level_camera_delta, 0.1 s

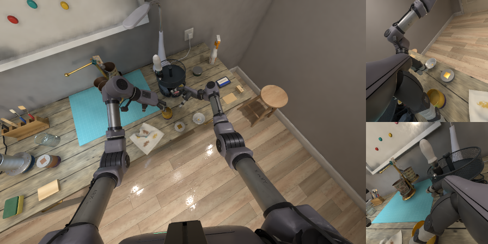R -38 664 417, -83 41 -39, -42 0 91, 96, tips 15 -12 123, 26 105 124, 5 106 125, -11 40 66, -27 37 59. L -158 607 309, 0 100 0, -100 0 -9, 96, tips 15 12 123, 26 -105 124, 5 -106 125, -11 -40 66, -27 -37 59. Base. Camera 834, 0 93 36, 100 0 0

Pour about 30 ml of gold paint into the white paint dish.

R500519500500500500500t500500500r500501501l500500500 L500520500t500500500i500500500m500500500r500500501l500500500 B500500500
